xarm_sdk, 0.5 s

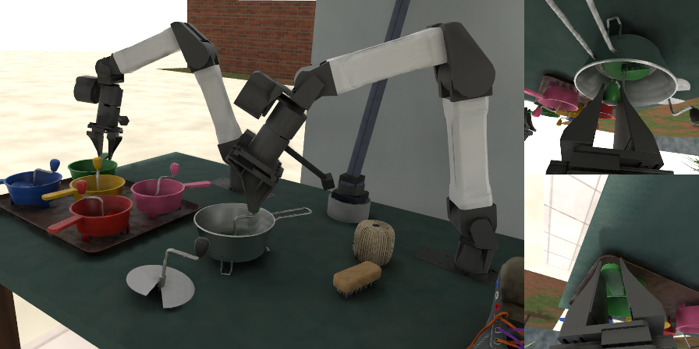R 269 -633 53, 28 8 -96, -70 70 -14, 22. L 309 -38 99, 26 -43 -86, 85 53 0, 19. Camera 881 438 402, -74 -60 -31, -64 76 6
right.set_servo_cartesian([268.8, -633.1, 53.2, -171.6, 14.7, -133.1])
right.set_gripper_position(253)
left.set_servo_cartesian([309.2, -38.5, 98.8, -179.7, 30.2, 122.1])
left.set_gripper_position(220)

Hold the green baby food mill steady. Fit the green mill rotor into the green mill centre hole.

right.set_servo_cartesian([266.5, -629.3, 60.8, -173.0, 14.9, -133.5])
right.set_gripper_position(137)
left.set_servo_cartesian([309.7, -37.2, 110.2, -179.3, 29.8, 122.3])
left.set_gripper_position(105)
